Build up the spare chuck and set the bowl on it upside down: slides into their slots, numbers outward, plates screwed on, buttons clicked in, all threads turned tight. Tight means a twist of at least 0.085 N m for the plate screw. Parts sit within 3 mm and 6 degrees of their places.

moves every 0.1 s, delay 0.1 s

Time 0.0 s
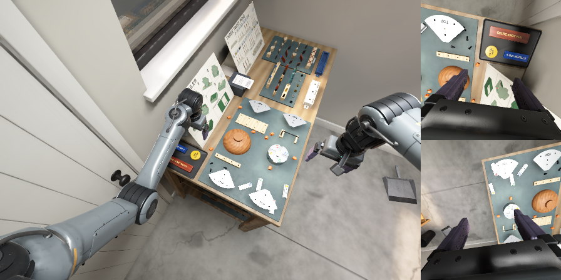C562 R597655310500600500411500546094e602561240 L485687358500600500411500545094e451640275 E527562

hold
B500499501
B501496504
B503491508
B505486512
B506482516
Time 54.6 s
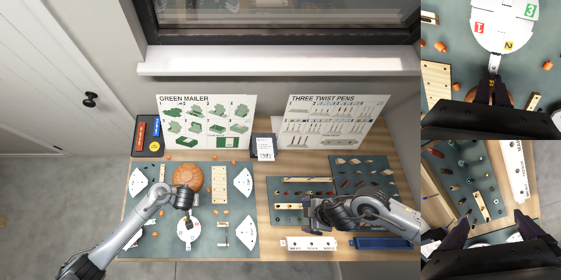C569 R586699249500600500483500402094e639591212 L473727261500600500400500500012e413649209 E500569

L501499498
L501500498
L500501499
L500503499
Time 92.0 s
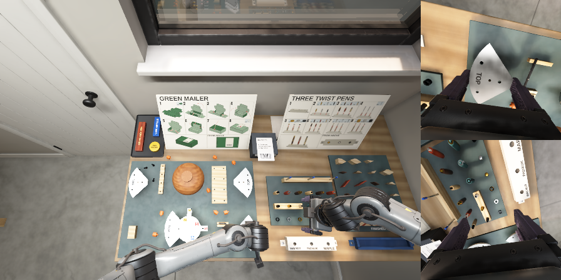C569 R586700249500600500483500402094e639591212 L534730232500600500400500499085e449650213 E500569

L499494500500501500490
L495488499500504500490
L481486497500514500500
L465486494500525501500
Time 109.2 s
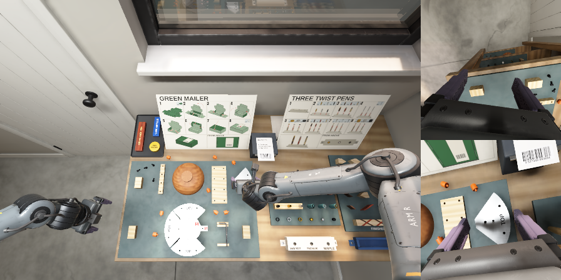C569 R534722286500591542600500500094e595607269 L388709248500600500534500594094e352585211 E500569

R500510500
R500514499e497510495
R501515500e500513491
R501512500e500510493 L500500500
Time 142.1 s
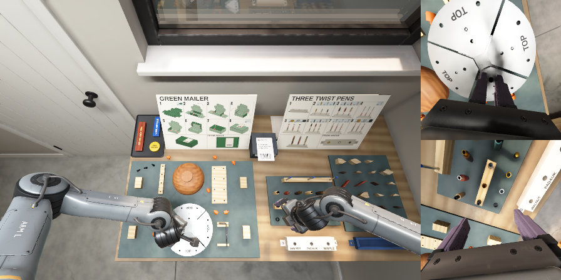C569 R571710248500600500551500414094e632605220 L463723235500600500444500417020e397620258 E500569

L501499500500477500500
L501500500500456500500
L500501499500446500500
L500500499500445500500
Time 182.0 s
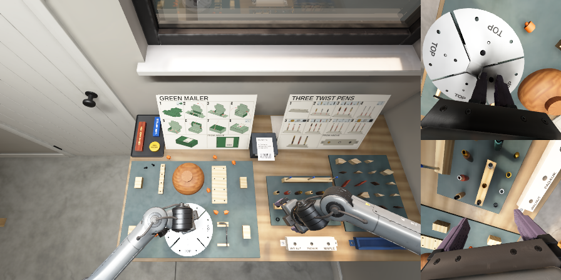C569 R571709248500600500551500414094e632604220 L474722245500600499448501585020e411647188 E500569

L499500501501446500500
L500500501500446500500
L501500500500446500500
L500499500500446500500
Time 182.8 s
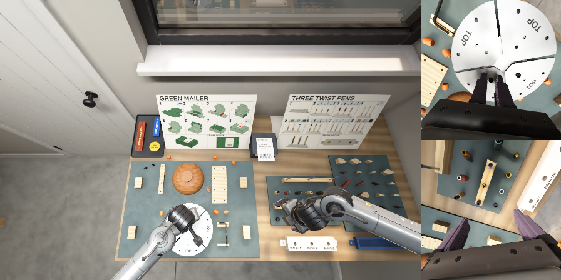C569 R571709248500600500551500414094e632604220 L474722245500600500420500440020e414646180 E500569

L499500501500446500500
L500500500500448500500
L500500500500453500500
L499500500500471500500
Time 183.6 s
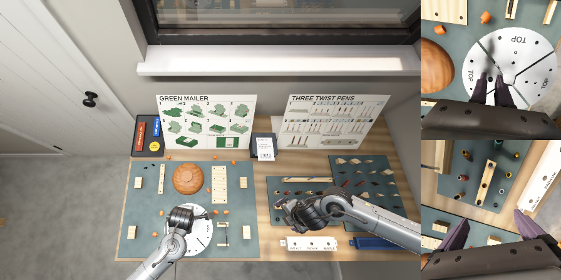C569 R571709248500600500551500414094e632604220 L473722245500600500494500400020e419647179 E500569

hold
hold
hold
hold
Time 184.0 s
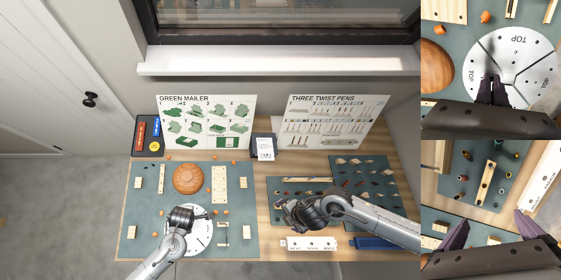C569 R571709249500600500551500414094e632604220 L473722245500600500493500400008e419647179 E500569

L501500500500504500500
L501500500500523500500
L500500500500543500500
L500500500500553499500
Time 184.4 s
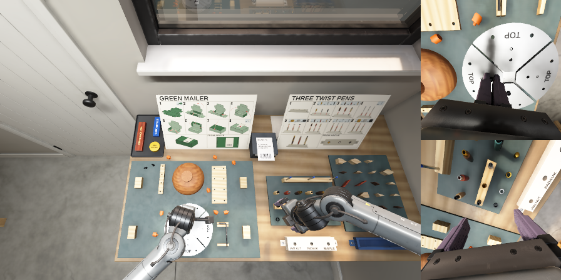C569 R571709249500600500551500414094e632604220 L473722245499600500460500408008e417647180 E500569

L500500500500555499500
L500500500500554500500
L500500500500554500500
L500500500500555500500
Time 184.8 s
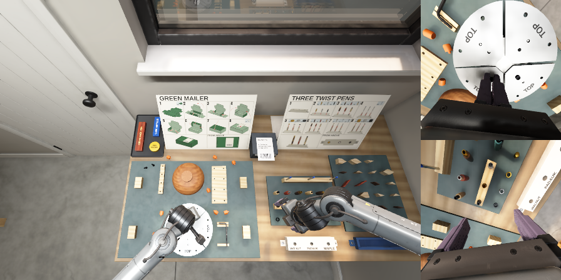C569 R571709249500600500551500414094e632604220 L473722245500600500405500468008e413646180 E500569

L500500500500555500500
L500500501500554500500e495501512
L500500500500554500500
L500500500500555500500
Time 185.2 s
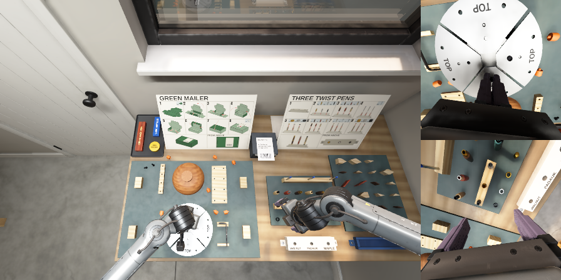C569 R571709249500600500551500414094e632604220 L473722245500600500413500549008e411646185 E500569

L500500500500554500500
L500500500500554500500
L500500500500555500500
L500500500500555500500
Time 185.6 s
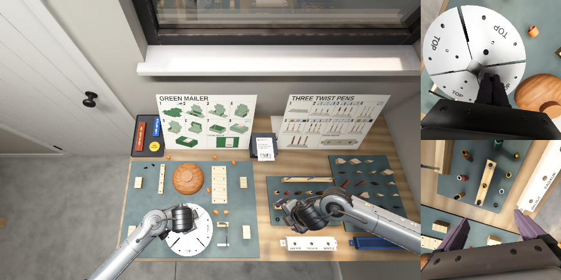C569 R571709248500600500551500414094e632604220 L473722245500600500478500597008e409647192 E500569

L500500500500554500500
L500500500500554500500
L500500501500554500500
L500500501500554500500
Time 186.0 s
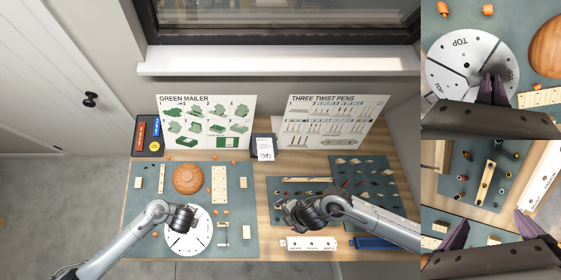C569 R571709248500600500551500414094e632604220 L473722245500600500557500582008e406647205 E500569

L500500500500554500500
L500500500500554500500
L500500500500554500500
L500500500500555500500
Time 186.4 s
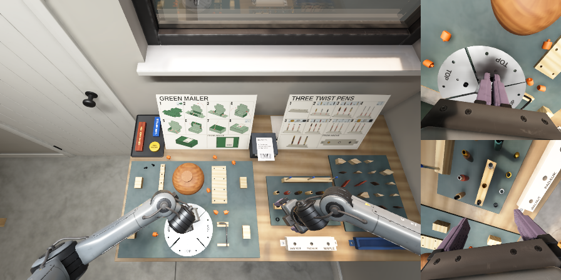C569 R571709249500600500551500414094e632604220 L473722245500600500599500513008e401643221 E500569

L500500500500555500500
L500500500500554500500
L500500500500554500500
L500500500500554500500
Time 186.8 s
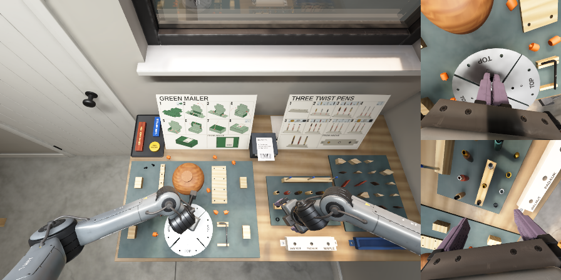C569 R571709249500600500551500414094e632604220 L473722245500600500576500435008e400638235 E500569

L500500500500554500500
L500500500500555500500
L500500500500555500500
L500500500500554500500
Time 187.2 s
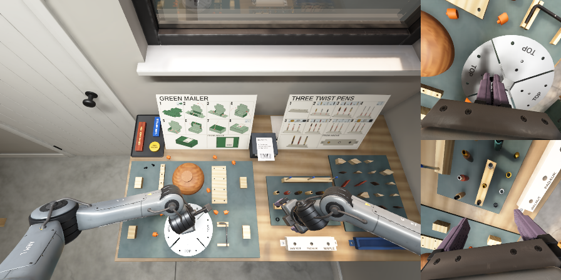C569 R571709249500600500551500414094e632604220 L474722245500600500504500400008e400632246 E500569

L500500500500554500500e503488519
L500500500500553500500
L500500500500547500500
L499500500500529500500
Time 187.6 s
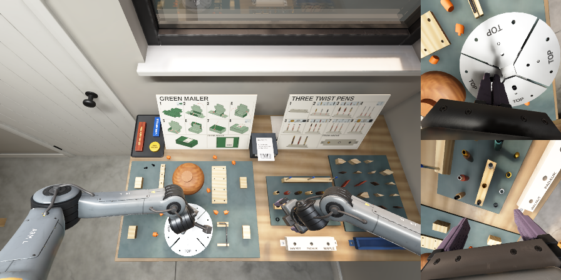C569 R571710249500600500551500414094e632605220 L474723245500600500432500426008e403627254 E500569

hold
hold
hold
L500500500500500500512
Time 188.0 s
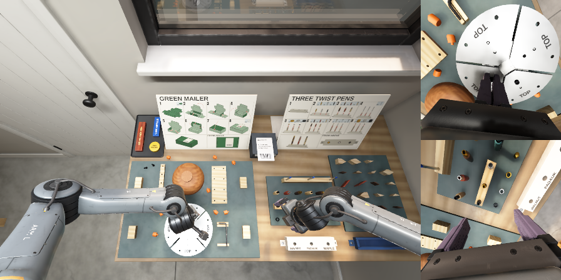C569 R571710249500600500551500414094e632605220 L473722245500600500426500433008e403626255 E500569

hold
hold
hold
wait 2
L500500500500487500500
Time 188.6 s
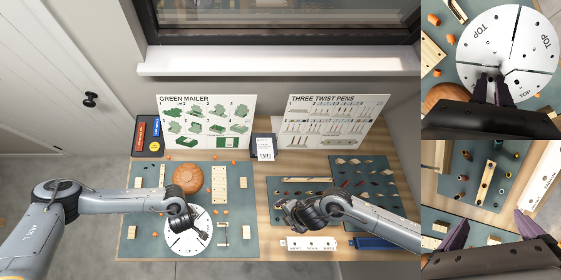C569 R571710248500600500551500414094e632605220 L473723245500600500426500433020e403626255 E500569

L500500500500465500500
L500501499500451500500
L500501500500446500500
L500500500500445500500
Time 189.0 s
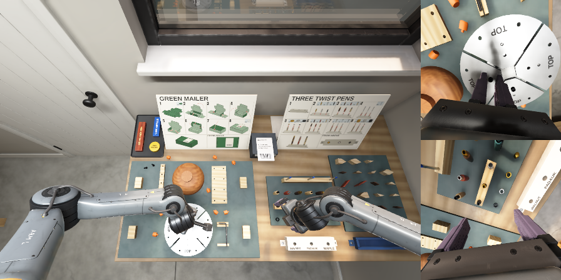C569 R571710248500600500551500414094e632605220 L473723245500600500472500404020e401631248 E500569

L500500500500445500500e497515475
L500500500500445500500
L500500500500445500500
L500500500500446500500
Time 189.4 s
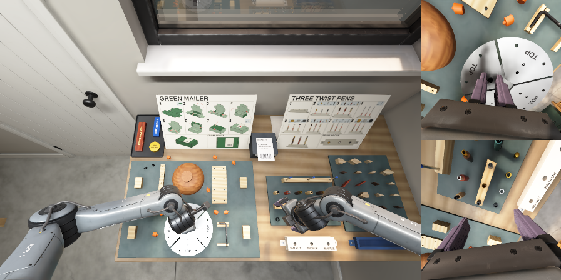C569 R571709248500600500551500414094e632604220 L473722245500600500553500415020e399636237 E500569

L500500500500446500500
L500500500500445501500e504512471
L500500500500445501500
L501500499500445500500
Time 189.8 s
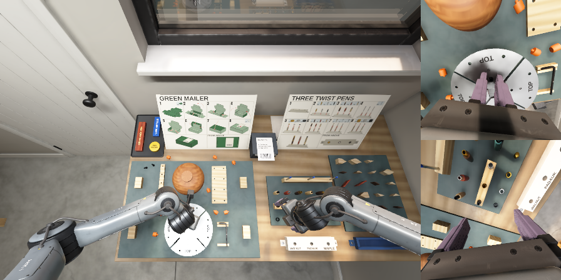C569 R571709249500600500551500414094e632604220 L473722245500600499598500482020e401641225 E500569

L500500500501446500500
L500500500501446500500
L501500500500445500500
L501500500500445500500e514510461
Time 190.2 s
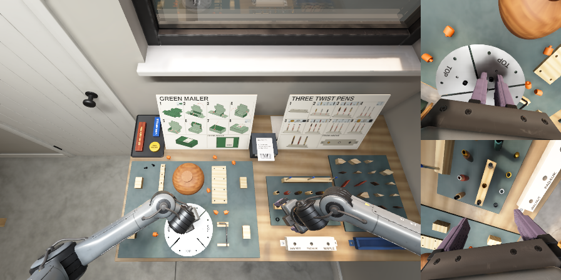C569 R571710248500600500551500414094e632605220 L473723245500600500580500561020e404646211 E500569

L500500500500446500500
L500500500500446500500
L500499501500446500500
L500499501500446501500
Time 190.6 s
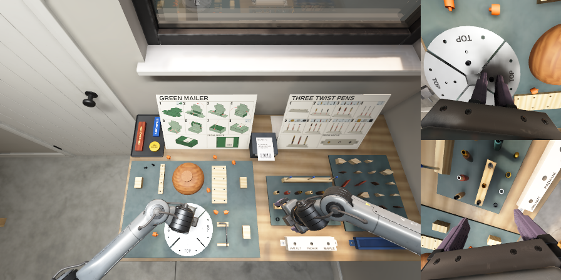C569 R571709249500600500551500414094e632604220 L473722245501600499508500600020e409648195 E500569

L500500500500446501500
L501500500501446500500
L500500500501446500500
L500500501501446500500
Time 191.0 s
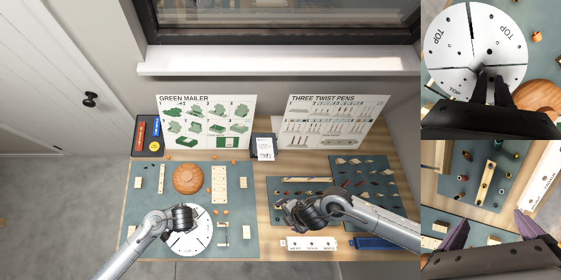C569 R571709249500600500551500414094e632604220 L473722245500600500432500573020e411647186 E500569

L500499501500446500500
L500499500500446500500
L500500500500446500500
L500500501501446500500
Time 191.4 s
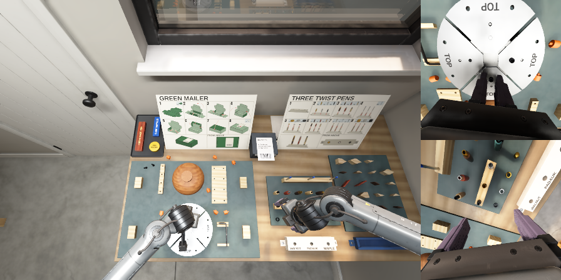C569 R571709248500600500551500414094e632604220 L473722245500600500400500498020e413646181 E500569

L500500500501446500500
L500500500500445500500
L500500500500445500500
L500500500500447501500
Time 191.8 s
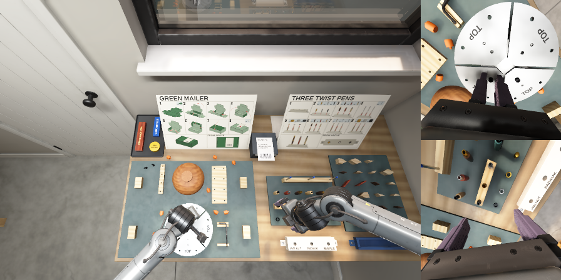C569 R571709248500600500551500414094e632604220 L474722245501600500434500425020e416646179 E500569

L500500500500449501500
L500500501500462500500
L500500500500482500500
hold
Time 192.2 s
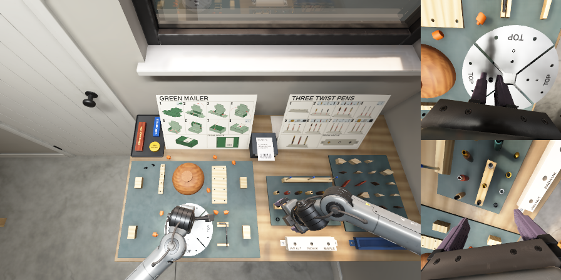C569 R571709248500600500551500414094e632604220 L474722245500600500493500400020e420647178 E500569

hold
L500500500500501500480
hold
hold
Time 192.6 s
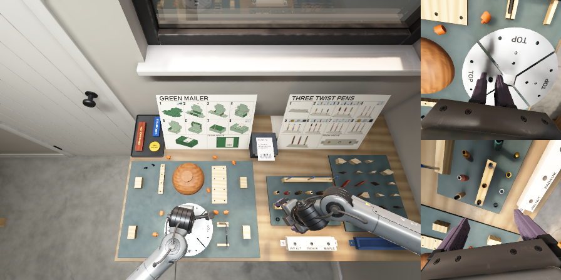C569 R571709248500600500551500414094e632604220 L473722245500600500494500400020e420647179 E500569

hold
hold
hold
L500500500500512500500
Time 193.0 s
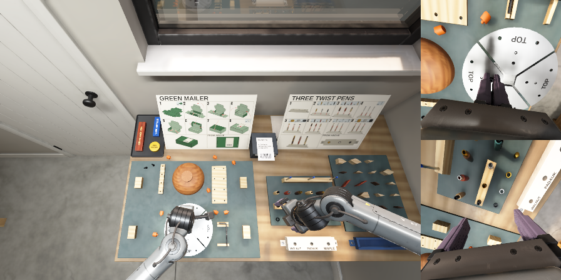C569 R571709249500600500551500414094e632604220 L474722245500600500494500400009e420647179 E500569

L500500500500535500500
L500500500500550500500
L500501501500554500500
L500501501500554500500
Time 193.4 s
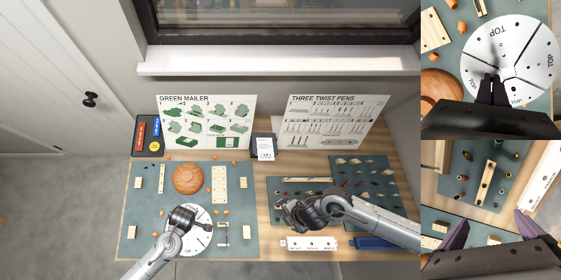C569 R571709248500600500551500414094e632604220 L474722245500600500434500425009e415646180 E500569

L500501501500554500500
L500501500500555499500
L500501500500555499500e493499507
L500501500500554500500
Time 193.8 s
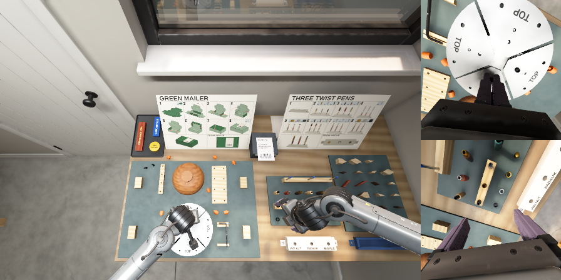C569 R571709248500600500551500414094e632604220 L473722245500600500400500499008e412646182 E500569

L500500501500554500500
L500501500500554500500
L500501500500554500500
L501501500500554500500
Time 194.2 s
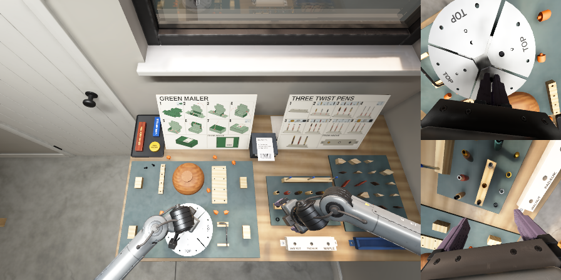C569 R571710249500600500551500414094e632604220 L473723245500600500432500573008e410647187 E500569

L501501501500554500500
L501501500500554500500
L501501500500554500500
L501501500500555500500
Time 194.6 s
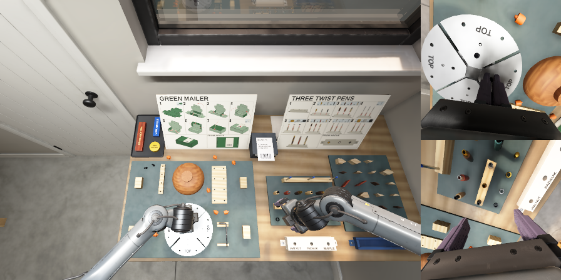C569 R571710249500600500551500414094e632604220 L473723245500600500508500600008e408647197 E500569

L501501500500555500500
L501501500500554499500
L501501500500554499500
L500500500500554500500
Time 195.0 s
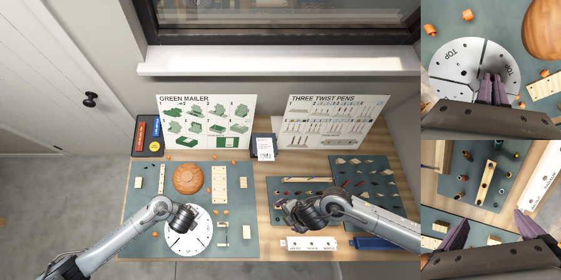C569 R571710249500600500551500414094e632604220 L473723245500600500579500561008e403645213 E500569

L500501500500554500500
L500501500500554500500
L500501500500555500500
L500501500500555500500e498491527
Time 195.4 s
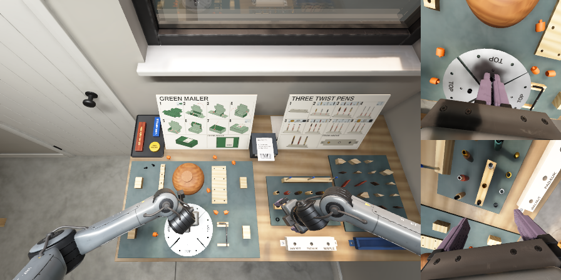C569 R571710249500600500551500414094e632604220 L473723245500600500598500482008e400640229 E500569

L500501500500554500500
L500501500500554500500
L500501500500554500500
L500501500500554500500
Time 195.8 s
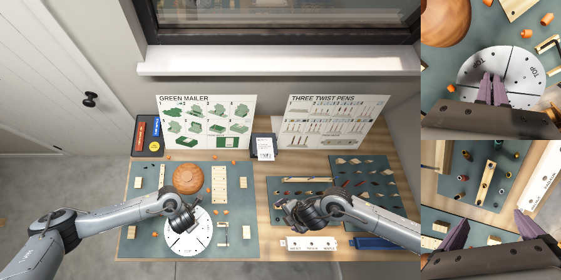C569 R571709249500600500551500414094e632604220 L474722245500600500553500415008e400635240 E500569

L500501500500555500500
L500501500500555500500
L500501500500554500500
L500501500500553500500
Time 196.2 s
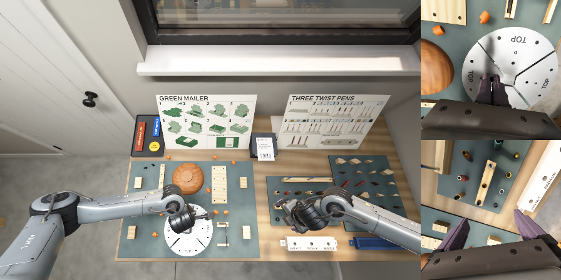C569 R571709249500600500551500414094e632604220 L474722245500600500473500404008e401629251 E500569

L500501500500551500500e505488517
L499501500500539500500
L500501500500518500500
L500501500
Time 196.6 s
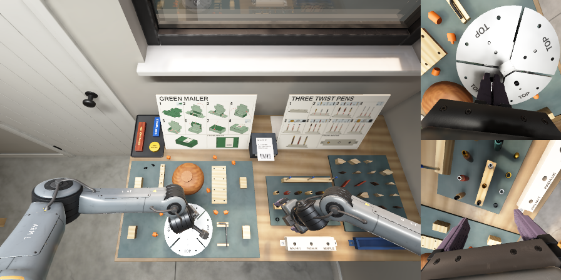C569 R571710249500600500551500414094e632605220 L473723245500600500426500433008e403626256 E500569

hold
hold
L500501500501499500512
hold
hold
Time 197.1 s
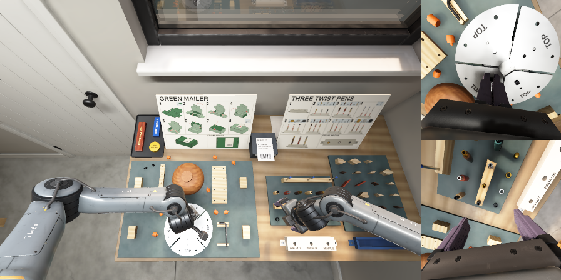C569 R571710248500600500551500414094e632605220 L473723245500600500426500433008e403626256 E500569

hold
hold
hold
L502499500500487500500
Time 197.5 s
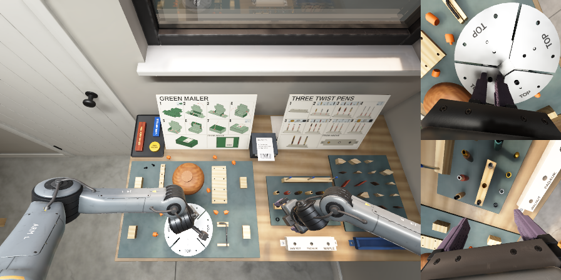C569 R571710248500600500551500414094e632604220 L473723245500600501426500433020e403626256 E500569

L501499500500465500500
L500500500500451500500
L500500500500446500500
L500500500500445500500
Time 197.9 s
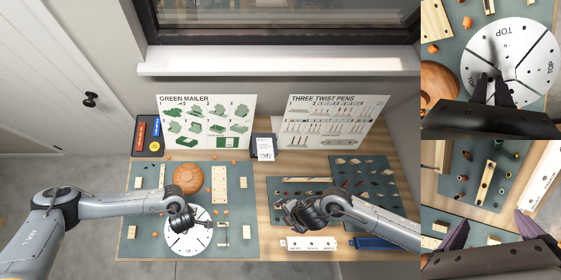C569 R571710249500600500551500414094e632604220 L473723245500600500482500402020e401631249 E500569

L500500500500445500500
L500500500500445500500
L500500500500445500500e498514474
L500500500500446500500
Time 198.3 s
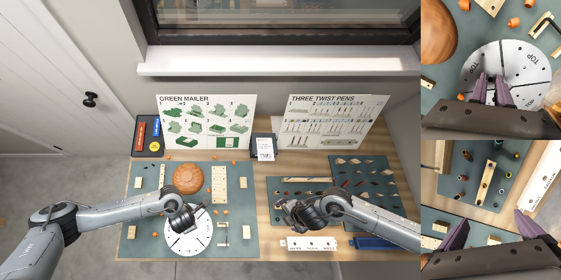C569 R571710249500600500551500414094e632605220 L473723245500600500562500421020e400636238 E500569

L500500500500446500500
L500500501501445501500
L500500500500445501500e504512470
L501500499500445500500
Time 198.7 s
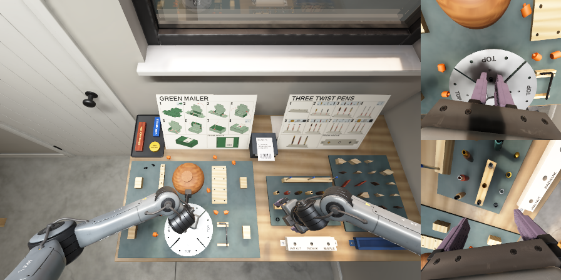C569 R571709249500600500551500414094e632604220 L473722245500600499600500493020e400641226 E500569

L501500500500446500500
L500500500500446500500
L500500500500446500500e509510464
L501500500501446501500
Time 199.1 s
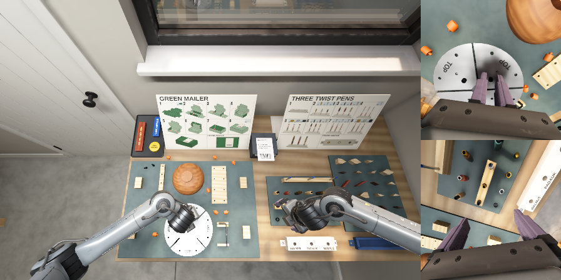C569 R571710248500600500551500414094e632605220 L473723245501600499573500569020e404646212 E500569

L501500500500445501500
L500500500500445500500
L500500500501446500500
L500499501501446500500
